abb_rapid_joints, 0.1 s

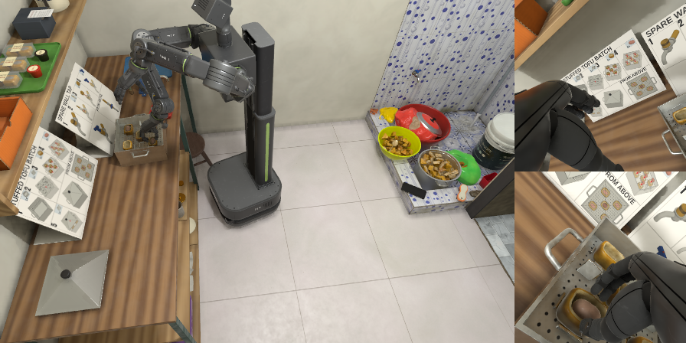R joints 105 -2 -123 101 64 -73 125, 478 58 106, 0 0 -100, 97 -24 0, 29, tips 13 18 105, 20 60 105, 6 60 106, -8 34 54, -18 33 48. L joints 151 39 -122 108 104 -70 62, 488 143 436, 0 0 -100, -100 0 0, 81, tips 13 10 103, 18 -89 104, 3 -90 105, -11 -90 102, -24 -88 86. Torso joints 740. Base. Camera 476 1242 1266, -25 -55 -80, -91 42 0
T_ROB_R: MoveAbsJ [104.9,-1.6,-122.5,100.8,64.1,-72.8,125.3], vmax, fine, tool0;
T_ROB_R: g_MoveTo 29.1;
T_ROB_R: Set_thumb [12.7,18.3,105.0];
T_ROB_R: Set_index [19.9,59.7,105.3];
T_ROB_R: Set_middle [5.5,60.4,105.5];
T_ROB_R: Set_ring [-8.1,33.8,54.3];
T_ROB_R: Set_little [-18.3,33.1,48.2];
T_ROB_L: MoveAbsJ [151.2,38.8,-121.8,108.3,103.6,-69.6,61.7], vmax, fine, tool0;
T_ROB_L: g_MoveTo 80.6;
T_ROB_L: Set_thumb [12.6,10.3,103.3];
T_ROB_L: Set_index [17.7,-89.0,104.3];
T_ROB_L: Set_middle [3.3,-89.5,105.3];
T_ROB_L: Set_ring [-10.5,-90.1,102.1];
T_ROB_L: Set_little [-23.7,-87.9,85.7];
Set_torso [740.5];
Set_base [0.0,0.0,0.0];

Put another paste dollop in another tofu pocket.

T_ROB_R: MoveAbsJ [105.5,-1.1,-122.1,101.1,64.6,-72.9,124.8], vmax, fine, tool0;
T_ROB_R: Set_thumb [12.7,18.5,105.0];
T_ROB_R: Set_index [19.9,59.8,105.3];
T_ROB_R: Set_middle [5.5,59.8,105.4];
T_ROB_R: Set_ring [-8.1,33.9,54.6];
T_ROB_R: Set_little [-18.3,33.1,49.2];
